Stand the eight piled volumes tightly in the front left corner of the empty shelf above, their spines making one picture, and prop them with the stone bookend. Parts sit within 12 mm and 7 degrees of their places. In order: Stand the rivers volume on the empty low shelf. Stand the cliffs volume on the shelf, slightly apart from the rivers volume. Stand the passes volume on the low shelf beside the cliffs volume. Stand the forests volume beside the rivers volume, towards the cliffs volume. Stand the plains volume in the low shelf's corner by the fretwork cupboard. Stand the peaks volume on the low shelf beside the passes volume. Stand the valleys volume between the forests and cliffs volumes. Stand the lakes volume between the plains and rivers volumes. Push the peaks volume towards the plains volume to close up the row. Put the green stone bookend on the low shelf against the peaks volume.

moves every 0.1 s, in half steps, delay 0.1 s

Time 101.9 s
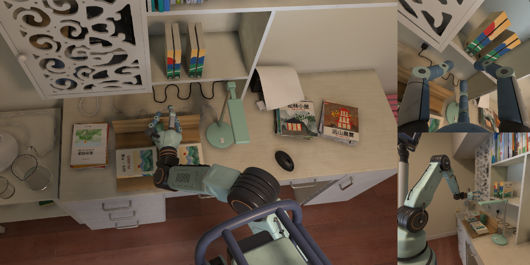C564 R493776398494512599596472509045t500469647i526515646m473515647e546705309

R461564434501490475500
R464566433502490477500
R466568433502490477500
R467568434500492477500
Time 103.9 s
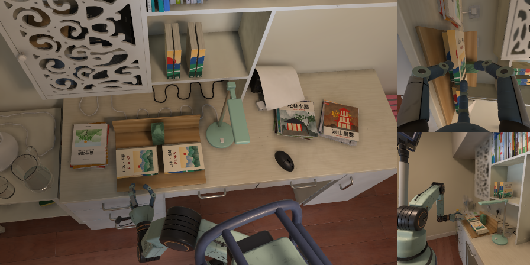C564 R466839353477517596553420527045t500469647i526515646m473515647e507747297

hold
R499502504500500496500
R499504508500500489500
R499508513501500481500
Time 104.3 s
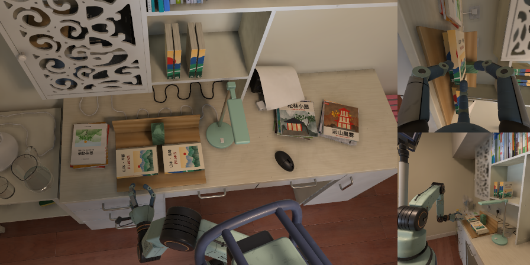C564 R466839353477517596552419527045t500469647i526515646m473515647e507747297

R499512515501500475500
R497514518501500470500
R497514520501500470500
R498514521501498468500
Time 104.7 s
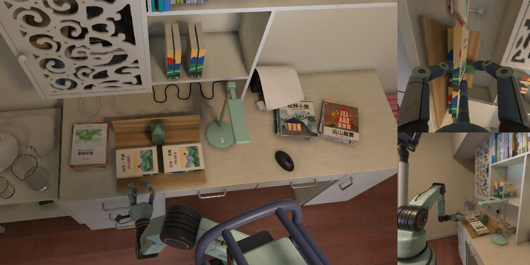C564 R466842357481521596535410526045t500469647i526515646m473515647e507748299

R498512521499498468500
R498514521499500468500
R497512520501500468500
R497512520501500470500
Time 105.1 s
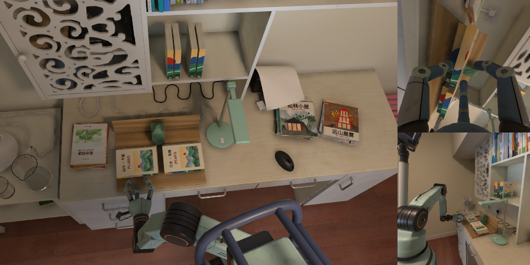C564 R466845361486524596512404526045t500469647i526515646m473515647e507751301

R498510521499500474500
R498506527499500485500
R496504533t500502499
R496502533t500505499i496497499m505497499
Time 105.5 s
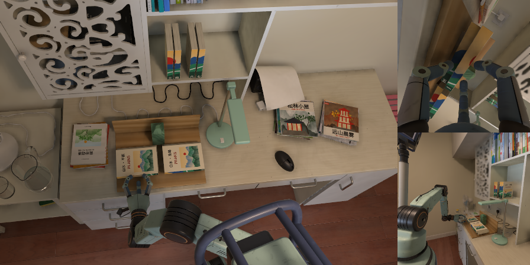C564 R465847367490526596498403526045t500469647i526515646m473515647e508753304

R497502529500498500500t500502499i498499500m502499500
R498500516t500504499i495497499m505497499
R498500506500500500500t500499501i500500501m499500501
Rt500499501
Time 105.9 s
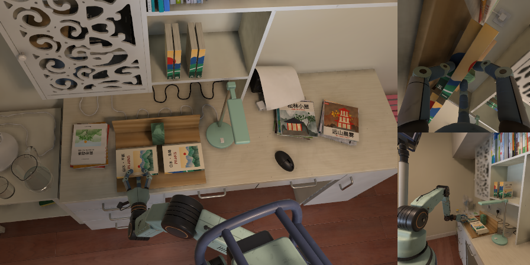C564 R464847372489526596497403526039t500472646i524514646m476514646e508753307

R500500500t500503501i497498501m503499501
Rt500507498i493496497m508495497
Rt500515494i482489491m519489491
Rt500521490i475485485m526485485
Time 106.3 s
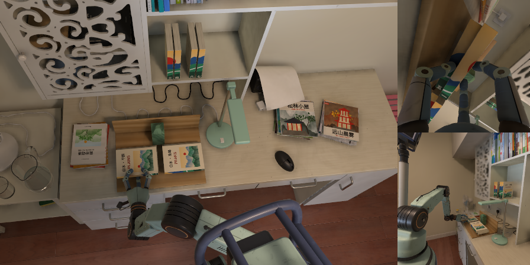C564 R464847372489526596497403526032t500476646i520512646m480512646e508753307

R501500498t500514494i486490493m515490492
R502500488t500509497i498494499m502494499
R502502477t500507498i504496502m495496502
R503500471t500505499i507497503m493497503
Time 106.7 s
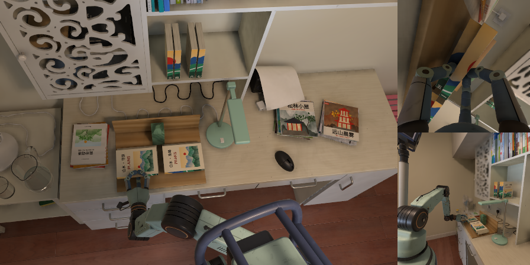C564 R465847370489526596498403526017t500476646i508511641m493511641e508753305

R504500474t500504498i506500502m494500502
R502500484t500502499i508501503m492501503
R500500494t500497499i512503503m488503503
Rt500493500i513504503m486504503
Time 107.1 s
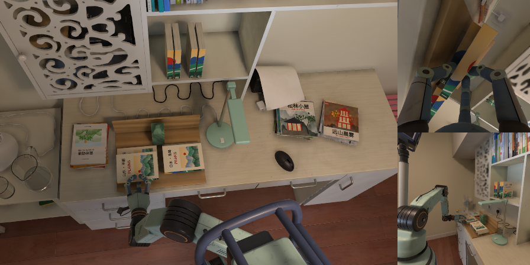C564 R465847366489526596497403526024t500476646i514512644m487512644e507752303

Rt500493500i512503502m487503502
Rm493502501
Rt500499500
Ri501500500
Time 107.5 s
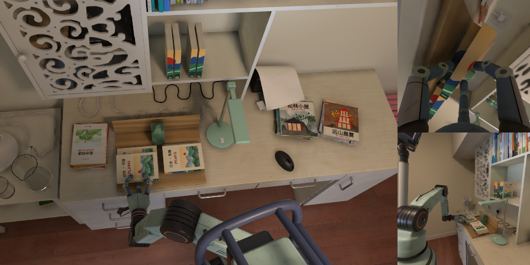C564 R465847366489526596497403526045t500469646i526515646m474515647e507752303

R499500502
R498502510504500500500
R497502518506500500500
R498502523506500500500
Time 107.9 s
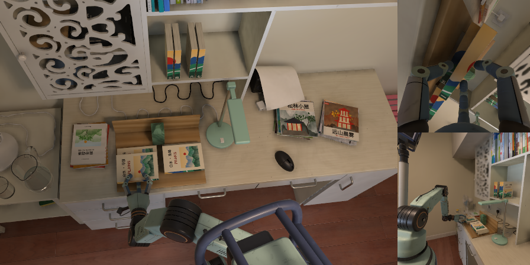C564 R465847367489525596497403525045t500469646i527515646m474515647e507753304

R500502523506500500500
hold
R500500504
Rt500511500i490494500m511494500
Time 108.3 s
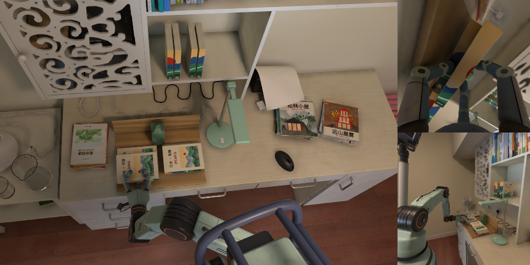C564 R465847371489521597498402521045t500470646i527515646m474515647e507756306

hold
Rt500512500i490494500m511494500
Rt500501500i497498500m502499499
Rt500511495i487492493m513491492
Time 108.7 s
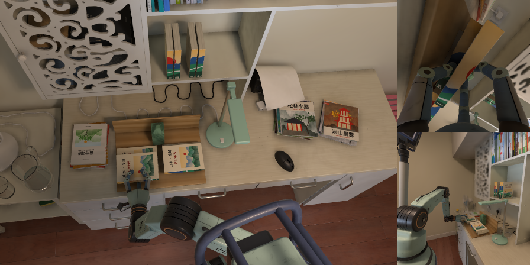C564 R465847371489521597498402521029t500477648i520512648m482512648e507756306

Rt500521488i475484483m525484482
Rt500529483i468480475m531480475
Rt500528484i476482479m525481479
Rt500530483i480482482m520481482
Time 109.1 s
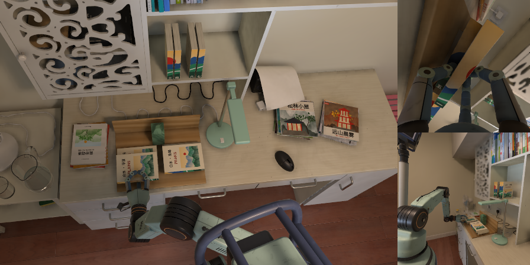C564 R465847371489521597498402521015t500478646i506511641m495511641e507756306

Ri481482483
hold
hold
hold
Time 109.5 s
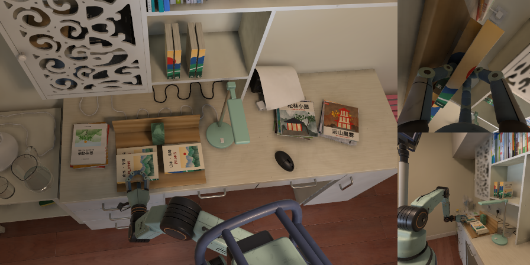C564 R465847371489520597498402520015t500478646i506511641m495511641e507756306

hold
hold
hold
hold
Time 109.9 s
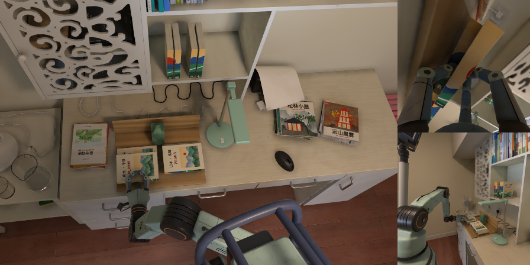C564 R465847371489520597498402520015t500478646i506511641m495511641e507756306

R499486497
R500468496
R503446499499500502500
R505430504500500506500t500528484
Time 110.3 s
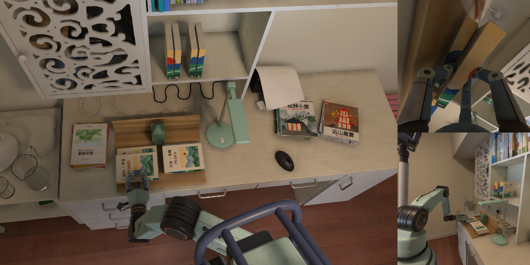C564 R465843370489521597498402521014t500479646i506511642m495511642e509750305

R509424510500502517500
R511426517499502530500
R512426526499502536500
R515428529499504536500
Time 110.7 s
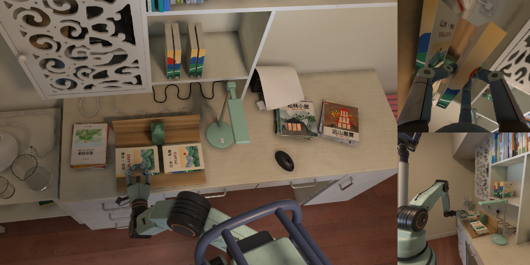C564 R466827373487520597513403522014t500479646i506511642m495511642e515736307

R516426532498504538500
R516426532498504538500
R516424530498504538500
R516424530498502538500
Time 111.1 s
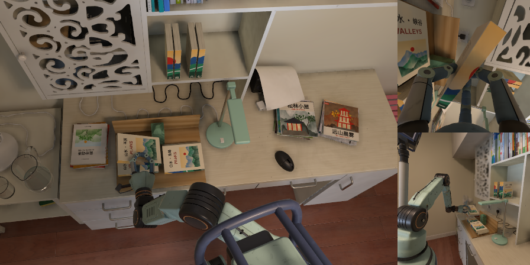C564 R470811380484518597540411523014t500479646i506511642m495511642e524724309

R515428529499502536500
R516426532499504536500
R515428529499504536500
R515428529498502538500
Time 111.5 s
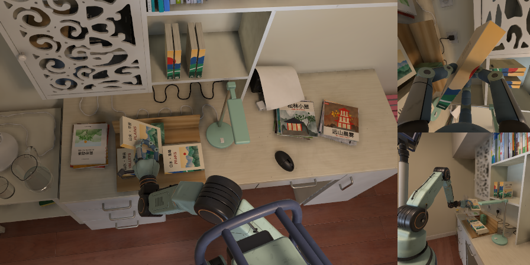C564 R473795386481515597563426524014t500479646i506511642m495511642e533715309

R517432528498502538500
R517434528499504536500
R517438528499504536500
R514440525500502539500
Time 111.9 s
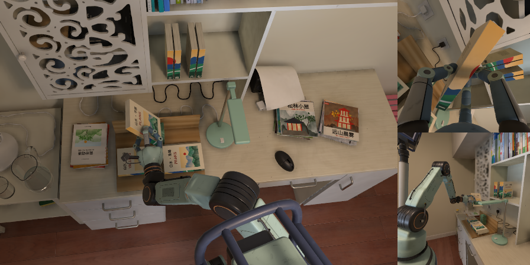C564 R477781392480511597581447523014t500479646i506511642m495511642e541708309

R517444524500502539500
R519444524499504536500
R523436528498504533500
R530426533498502533500
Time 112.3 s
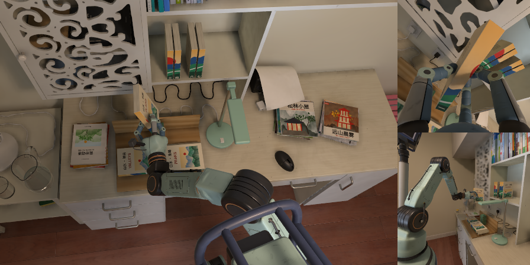C564 R480769398479507598593471522014t500479646i506511642m495511642e549703308

R535424533500502534500
R537430531501502532500
R529448524500502523500
R520470516499502515500
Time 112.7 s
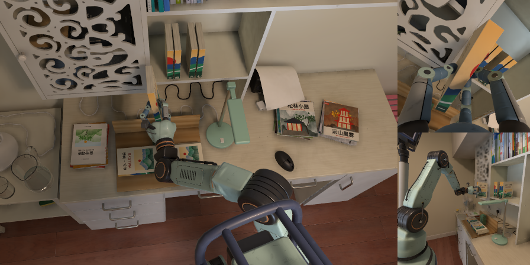C564 R488753405479503598598494521014t500479646i506511642m495511642e557697306

R509486505
R502496501501500503500
hold
hold
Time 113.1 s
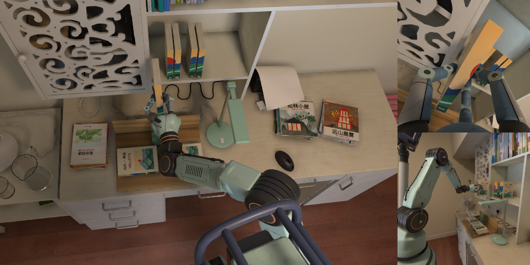C564 R490751406480503598598499520014t500479646i506511642m495511642e559697306

hold
hold
hold
hold
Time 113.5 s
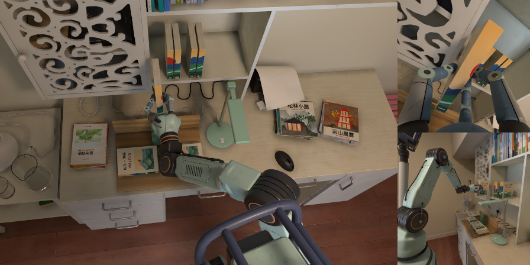C564 R490751406480503598598499520014t500479646i506511642m495511642e558697306

hold
hold
hold
hold
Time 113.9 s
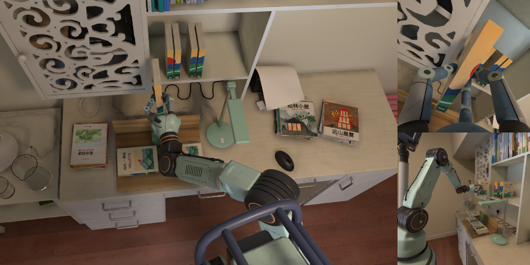C564 R489751406480503598598499520014t500479646i506511642m495511642e558697306

hold
hold
R498498510501500503500
R496498522
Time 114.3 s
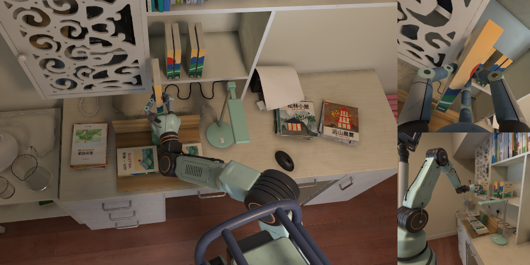C564 R489751406480503598598499520014t500479646i506511642m495511642e558697306

R492500531501500503500
R492500538501500503500
R493498547
R494498555499500502500
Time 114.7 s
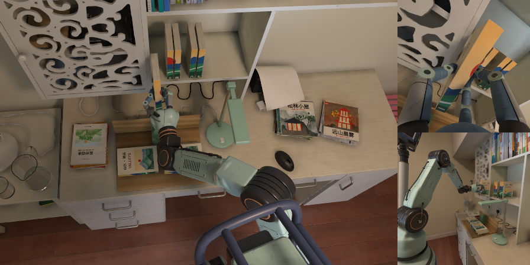C564 R488751414480502598598501520014t500479646i506511642m495511642e556700310

R494498562
R491498567
R491502567
R492504561
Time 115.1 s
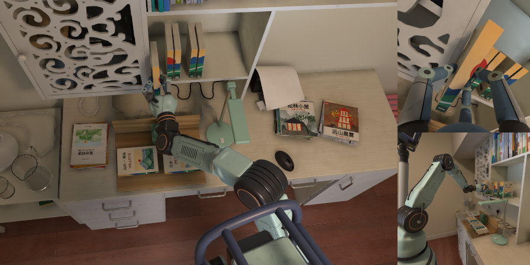C564 R486751428480503598598502520014t500479646i506511642m495511642e553706317

R496512539
R498518516t500527486i482482484m518482483
R499522504502498501500t500524488i485484487m516483486
R500522500500496500500t500518492i488489491m512489491
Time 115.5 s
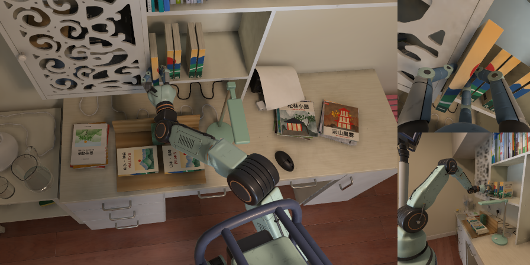C564 R485754435480502598598502520014t500479646i506511642m495511642e551709321

Rt500506498i496496498m504495498
R501508503t500499500i501500500m499500500
Rt500497500i503501500m498501500
R500502500t500496500i504502500m496503500
